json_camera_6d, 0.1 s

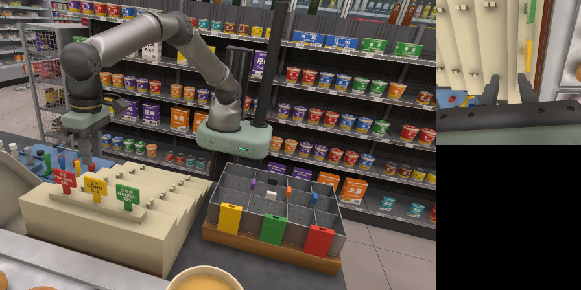R -307 27 641, -11 89 44, -16 42 -89, 32. Base. Camera 548, 11 -89 -43
{"arm": {"position": [-0.307, 0.027, 0.641], "rotation": [0.981, 0.168, -0.095, -0.159, 0.421, -0.893], "gripper": 0.032}, "base": [0.000, 0.000, 0.000]}

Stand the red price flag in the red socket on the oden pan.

{"arm": {"position": [-0.349, 0.025, 0.624], "rotation": [0.968, 0.196, -0.157, -0.226, 0.401, -0.888], "gripper": 0.032}, "base": [0.000, 0.000, 0.000]}
